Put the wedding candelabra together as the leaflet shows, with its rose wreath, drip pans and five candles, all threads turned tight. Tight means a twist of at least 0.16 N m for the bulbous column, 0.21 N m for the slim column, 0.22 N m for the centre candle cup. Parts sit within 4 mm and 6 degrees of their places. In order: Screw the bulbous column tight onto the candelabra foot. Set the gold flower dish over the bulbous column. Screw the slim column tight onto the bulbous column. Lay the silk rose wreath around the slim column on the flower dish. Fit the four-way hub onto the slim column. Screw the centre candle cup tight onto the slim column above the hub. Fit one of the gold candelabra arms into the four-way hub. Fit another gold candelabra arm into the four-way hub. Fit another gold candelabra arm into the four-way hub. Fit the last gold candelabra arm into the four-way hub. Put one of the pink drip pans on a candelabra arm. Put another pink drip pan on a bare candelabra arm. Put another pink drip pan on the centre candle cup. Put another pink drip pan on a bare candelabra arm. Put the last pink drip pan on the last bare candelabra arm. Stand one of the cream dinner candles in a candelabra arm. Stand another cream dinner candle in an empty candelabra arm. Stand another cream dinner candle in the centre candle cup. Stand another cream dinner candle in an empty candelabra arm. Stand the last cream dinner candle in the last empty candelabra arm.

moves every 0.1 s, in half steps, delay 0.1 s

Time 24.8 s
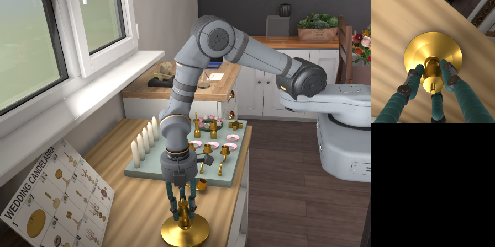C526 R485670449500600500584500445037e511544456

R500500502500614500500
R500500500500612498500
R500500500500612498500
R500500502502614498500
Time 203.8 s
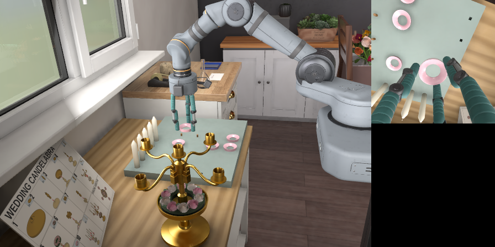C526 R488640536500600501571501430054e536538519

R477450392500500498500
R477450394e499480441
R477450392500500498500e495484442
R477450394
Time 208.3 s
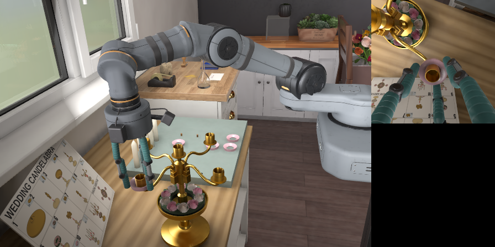C526 R463621424502600502571500430054e514547447

hold
R500500500500500500523
hold
hold
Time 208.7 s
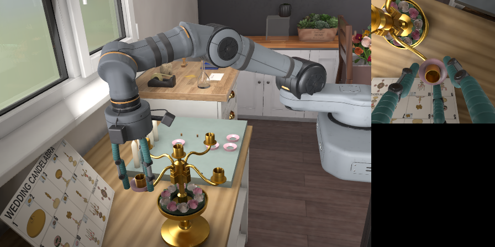C526 R463622424502600502571500429059e514548447

hold
hold
hold
hold
R500488500
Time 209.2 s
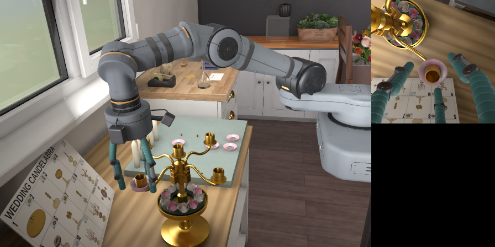C526 R462622424502600502571500429077e514548447

R500466500
R500438500
R500418500
R500408514500500502500
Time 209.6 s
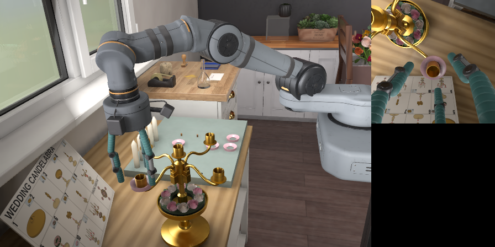C526 R462614424502600502571500429077e515544446

R502408536
R505442570500504502500
R507492598501506504500e527472581
R508526616501506504500
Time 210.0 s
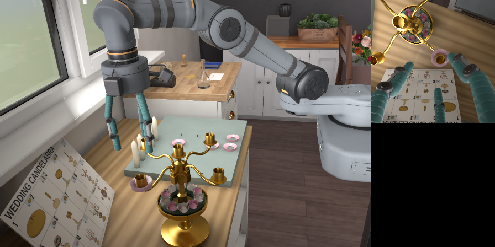C526 R463597431500600501570501429077e517536450

R509540618499506504500
R509544610499506504500
R509542608499506504500
R507542610499506504500
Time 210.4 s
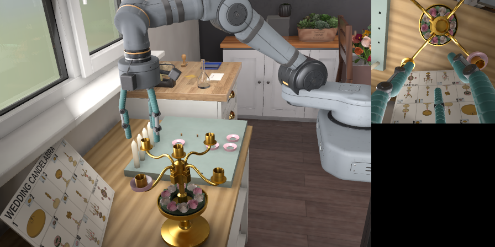C526 R465605456496600502567504426077e524532470

R506542613499506506500
R506544613499506506500
R507542610499506506500
R507544610499504504500
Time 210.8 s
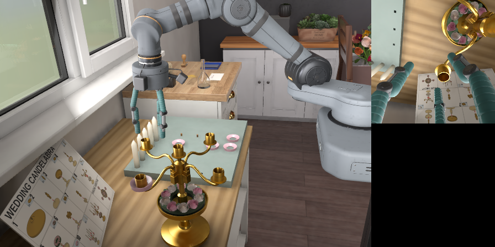C526 R466614481492600501563506423077e530532486

R507544610499504504500
R507542610499506506500e515520567
R507542610499506506500e515524567
R508542612499506506500e510526565
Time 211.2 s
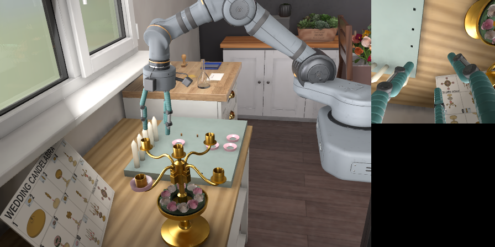C526 R468624505489599501560507420077e533535500

R505544611499506506500
R505544611499506506500
R505542611499506506500
R505542611499506506500
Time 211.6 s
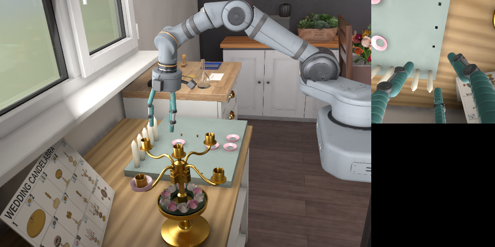C526 R470634530485599500556508418077e534541514

R506544613499506506500
R505544611501506508500
R505544611501506508500
R506552602499504506500
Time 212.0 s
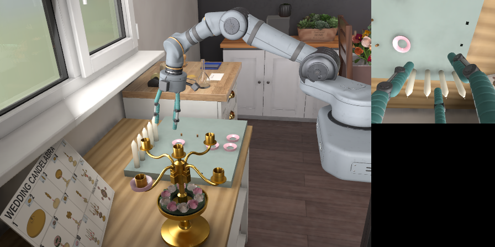C526 R471643554481598500552510415077e534551529

R504568592499504506500
R500582563501504504500
R498588529
R496574503
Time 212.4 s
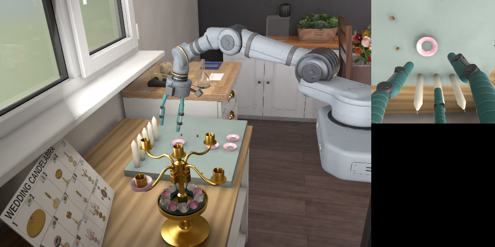C526 R473658574478598499549510414077e534567540

R498552498
R498528498
hold
hold
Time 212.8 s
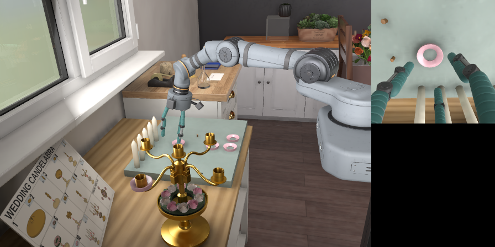C526 R473670574478597500549511414077e532576541

hold
hold
R498514500
R500528500
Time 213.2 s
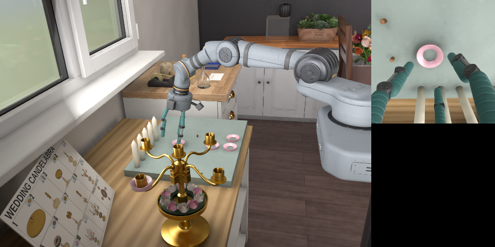C526 R473670574478597500549511414077e532575541

R500530500
R500522502
R500514500
hold
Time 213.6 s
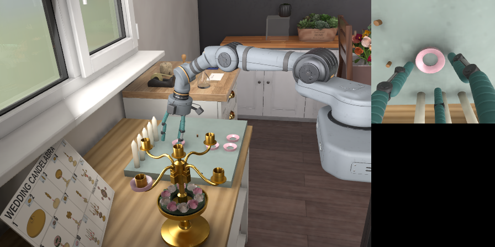C526 R473675574478597500549511414077e532580541

hold
hold
R500500500500500500479
hold
hold
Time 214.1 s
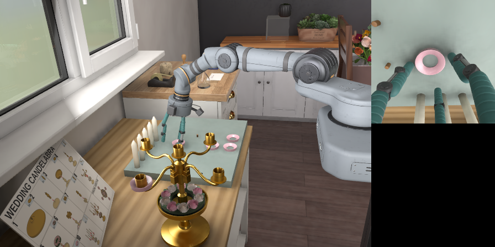C526 R473676574478597500549511414077e532581541

hold
hold
hold
R500496500
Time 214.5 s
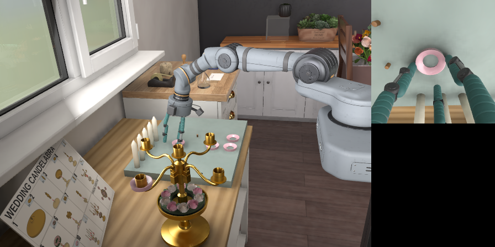C526 R473676574478597500549511414063e532581541

R500476500e506486501
R500452498
R499428482
R495416458
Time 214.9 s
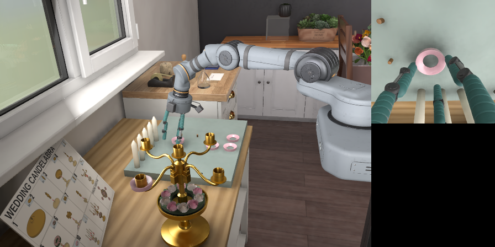C526 R472671574477597500549512414062e533577541

R488420427
R485432405
R483440393
R483442393497500496500
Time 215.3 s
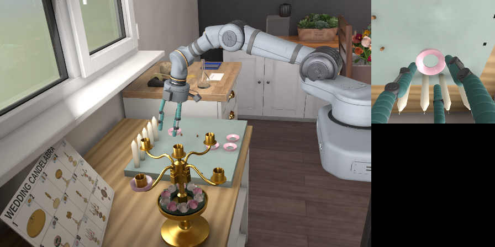C526 R470654560477597501549512414062e534559533

R483440393e499452439
R483440395
R483440395
R483440393498500498500
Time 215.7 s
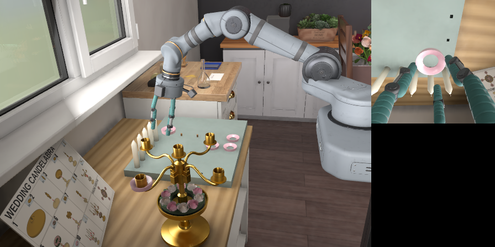C526 R466641537478597500549511414062e534546520

R481442394
R482442396
R483442395499498496500
R483442395
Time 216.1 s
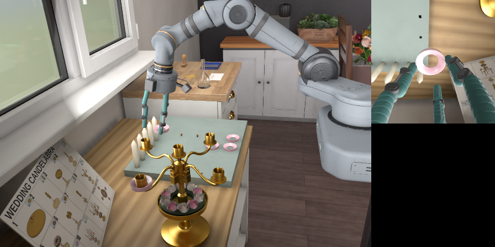C526 R462628514478598499549510413062e534537506

R482442396
R482442398
R482440398498500498500
R482444402
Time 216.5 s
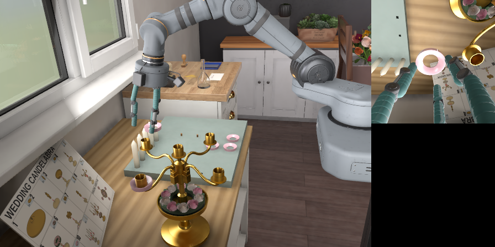C526 R458615491479598499550509414062e532532493

R485470417e485504454
R489496441
R495518470
R499528492
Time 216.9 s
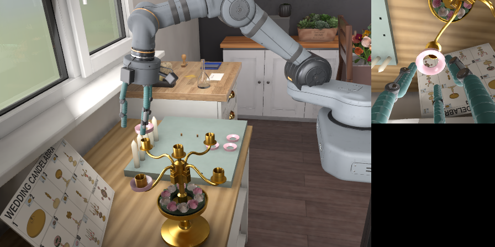C526 R455608473480598498549508413062e528532483

R500522502
hold
hold
hold
